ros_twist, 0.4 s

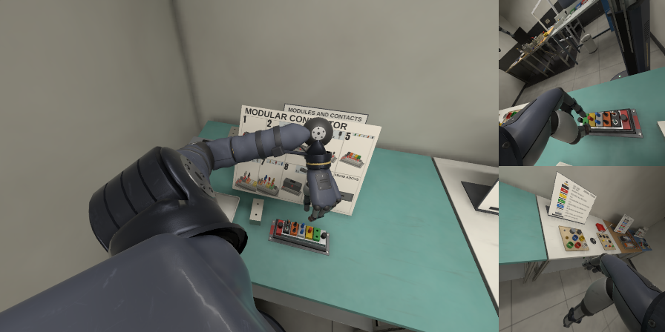R 409 -365 336, 0 0 -100, 100 0 0, 96, tips 15 -12 123, 21 106 124, 4 106 125, -13 107 122, -28 104 102. L 380 224 125, -3 -1 -100, 34 94 -2, 6, tips 15 -32 124, 15 -61 126, 7 -45 64, -10 -43 57, -22 -41 52. Base. Head 59 49. Camera 92 66 647, 34 56 -75, 85 -52 0

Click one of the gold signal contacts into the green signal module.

right_twist: {linear: {x: 0.000, y: 0.000, z: 0.000}, angular: {x: 0.00, y: 0.00, z: 0.00}}
right_gripper: {position: 0.096}
right_thumb: {thumb_x: 0.000, thumb_y: 0.000, thumb_z: 0.000}
right_index: {index_x: 0.000, index_y: 0.000, index_z: 0.000}
right_middle: {middle_x: 0.000, middle_y: 0.000, middle_z: 0.000}
right_ring: {ring_x: 0.000, ring_y: 0.000, ring_z: 0.000}
right_little: {little_x: 0.000, little_y: 0.000, little_z: 0.000}
left_twist: {linear: {x: -0.019, y: 0.207, z: 0.145}, angular: {x: 0.07, y: -0.10, z: 0.80}}
left_gripper: {position: 0.006}
left_thumb: {thumb_x: 0.000, thumb_y: 0.000, thumb_z: 0.000}
left_index: {index_x: 0.002, index_y: 0.002, index_z: -0.003}
left_middle: {middle_x: -0.001, middle_y: 0.001, middle_z: 0.012}
left_ring: {ring_x: 0.000, ring_y: 0.005, ring_z: 0.014}
left_little: {little_x: 0.001, little_y: 0.002, little_z: 0.011}
cmd_vel: {linear: {x: 0.000, y: 0.000}, angular: {z: 0.000}}
head: {pan: 0.00, tilt: 0.00}
